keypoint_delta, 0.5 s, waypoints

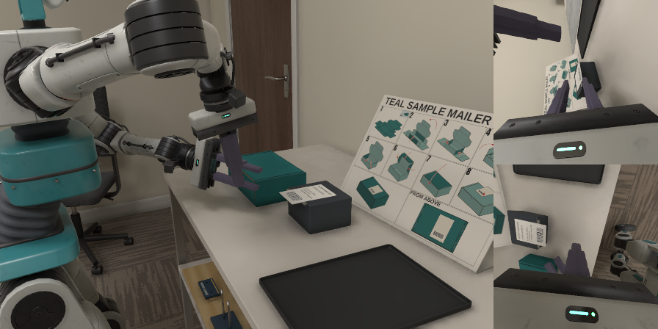R -35 315 819, 15 98 10, -92 17 -34, 0. L 1 355 923, 88 18 -45, -23 97 -5, 34. Base. Camera 462, -2 33 95, 100 5 0

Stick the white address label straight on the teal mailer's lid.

R500500500504499501496501498 L542522485500496498499496501 B500500500
